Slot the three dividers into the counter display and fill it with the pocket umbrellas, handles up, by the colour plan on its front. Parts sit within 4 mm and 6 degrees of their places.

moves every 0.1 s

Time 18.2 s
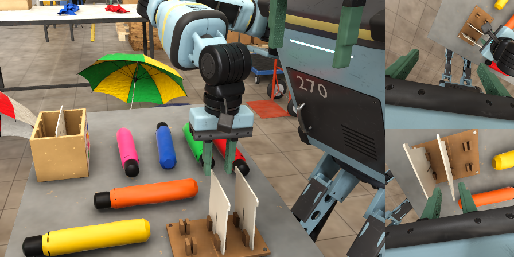C524 R512597414498600499402498478032e481523481 L539531381501600500450501586110e588512334

R499504500
R499509500
R499517500
R499521500
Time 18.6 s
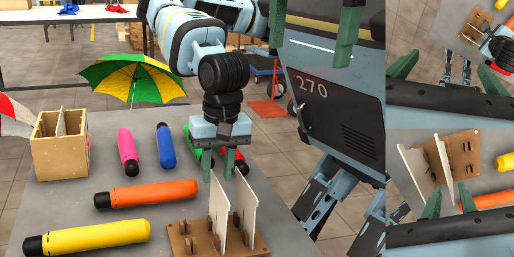C524 R512602414498600499402498478032e481525481 L539531381501600500450501586110e588512334

R499518500
R500510500499500500468
R500505500
R500503501
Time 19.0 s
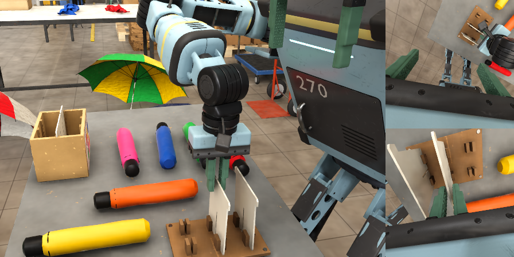C524 R512606414498600499402497478005e480529480 L539531381501600500450501586110e588512334

hold
hold
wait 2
R500494500
R500485500
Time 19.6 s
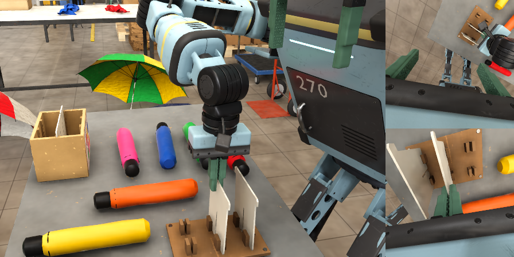C524 R512605414498600499402497478002e480528480 L539531381501600500450501586110e588512334

R499470500
R498459500500501500500e503475507
R494452504501504500500
R489451509500508500500
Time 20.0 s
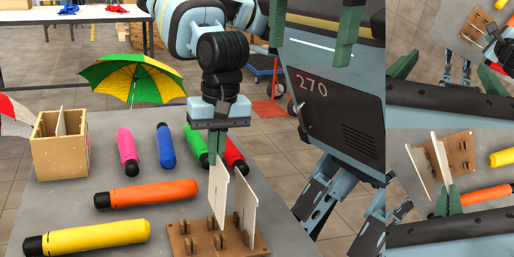C524 R510589415497600499402497480002e481519484 L539531381501600500450500587110e589511334

R482454515500512499500
R475459520500514499500
R468468526500515500500
R463478530500516500500
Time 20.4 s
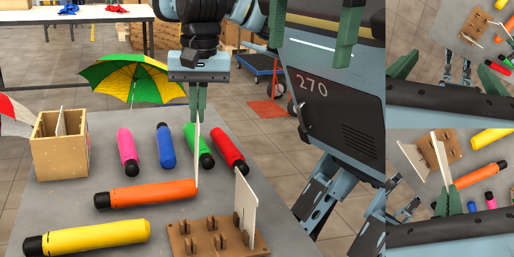C524 R500571424498600499400498501002e479511498 L539531381501600500450500586110e589512334

R461489532501517500500e496495539
R459496534501518500500
R459499534500518500500
R460500533500517500500
